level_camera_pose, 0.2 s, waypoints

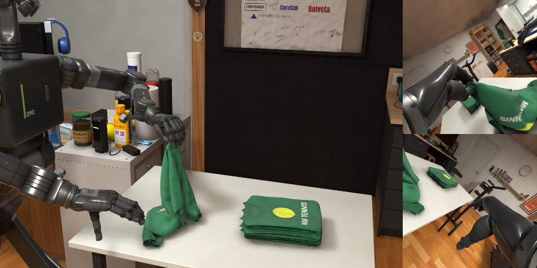R -203 578 988, 42 90 4, 90 -43 10, 96, tips 15 -12 123, 21 106 124, 4 106 125, -13 107 122, -28 104 102. L -94 508 1388, 41 72 -56, -42 69 59, 0, tips 16 -45 122, 21 -59 126, 4 -57 125, -12 -52 122, -27 -54 109. Base. Camera 1531, 0 32 95, 100 0 0
R449644497542590504590457510096t500500500i500500500m500500500r500500500l500500500 L477627597541572444458569559000t500500500i500500500m500500500r500500500l500500500 B500500500

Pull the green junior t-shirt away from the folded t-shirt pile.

L476629602539573444458568560000t502478489i499517494m500507497
